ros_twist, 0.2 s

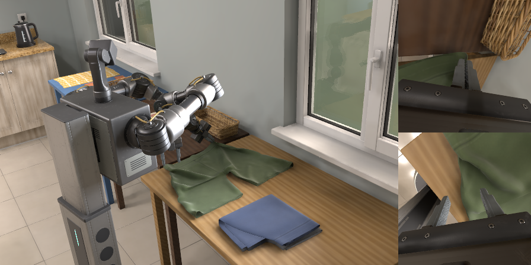R 355 29 866, 0 0 -100, 90 -44 0, 60. L 712 123 806, 66 -9 -74, 73 -11 67, 3. Base. Camera -719 -1376 1836, 60 67 -43, 72 -69 -8

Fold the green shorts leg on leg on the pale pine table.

right_twist: {linear: {x: 0.000, y: 0.003, z: -0.001}, angular: {x: 0.00, y: 0.00, z: 0.00}}
right_gripper: {position: 0.060}
left_twist: {linear: {x: 0.008, y: -0.127, z: 0.001}, angular: {x: 0.00, y: 0.01, z: -0.17}}
left_gripper: {position: 0.000}
cmd_vel: {linear: {x: 0.011, y: 0.000}, angular: {z: 0.18}}
